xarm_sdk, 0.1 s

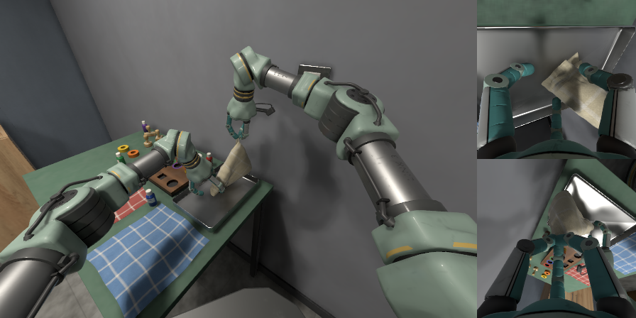R 672 -223 224, 24 0 -97, -54 83 -13, 0, tips 0 -6 146, 6 1 141, -6 8 147. L 640 -101 43, 13 -37 -92, 89 -36 27, 79, tips 0 48 147, 41 -24 147, -41 -23 147. Base. Head -19 35. Camera 111 -30 534, 78 -26 -57, -32 -95 0
right.set_servo_cartesian([671.8, -223.0, 223.9, -172.2, 11.6, -145.4])
right.set_gripper_position(0)
right.move_thumb(0.0, -5.9, 146.2)
right.move_index(5.6, 0.9, 140.9)
right.move_middle(-6.1, 7.8, 146.7)
left.set_servo_cartesian([639.9, -101.4, 42.6, 163.6, 16.4, 63.0])
left.set_gripper_position(473)
left.move_thumb(0.0, 48.0, 146.8)
left.move_index(41.0, -23.9, 147.1)
left.move_middle(-41.1, -23.4, 147.0)
base.move(0.0, 0.0, 0.0)
head.move(-18.8, 34.6)

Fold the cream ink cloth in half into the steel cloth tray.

right.set_servo_cartesian([671.7, -223.2, 223.9, -172.2, 11.6, -145.3])
right.set_gripper_position(160)
right.move_thumb(0.0, 19.3, 128.4)
right.move_index(-14.9, -8.5, 124.9)
right.move_middle(24.3, -13.6, 118.3)
left.set_servo_cartesian([640.1, -107.4, 45.0, 163.6, 16.4, 63.0])
left.set_gripper_position(475)
left.move_thumb(0.0, 47.7, 146.8)
left.move_index(41.2, -24.1, 147.1)
left.move_middle(-41.5, -23.5, 147.0)
base.move(0.0, 0.2, 0.0)
